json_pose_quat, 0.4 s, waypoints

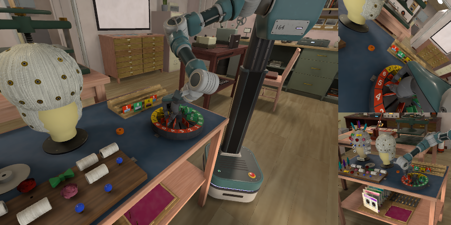R 395 -456 69, -6 -9 -99, -58 -81 10, 0, tips 16 39 124, 17 51 125, 6 46 63, -10 43 56, -22 42 51. Base. Camera 943 -396 414, -86 -9 -50, -13 99 4
{"arm": {"position": [0.395, -0.456, 0.069], "rotation": [0.051, 0.951, -0.305, -0.013], "gripper": 0.000, "thumb": [0.016, 0.039, 0.124], "index": [0.017, 0.051, 0.125], "middle": [0.006, 0.046, 0.063], "ring": [-0.010, 0.043, 0.056], "little": [-0.022, 0.042, 0.051]}, "base": [0.000, 0.000, 0.000]}

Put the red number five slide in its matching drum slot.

{"arm": {"position": [0.396, -0.456, 0.059], "rotation": [0.051, 0.951, -0.305, -0.023], "thumb": [0.018, 0.049, 0.121], "index": [0.019, 0.041, 0.122], "middle": [0.006, 0.045, 0.064], "little": [-0.021, 0.042, 0.051]}}
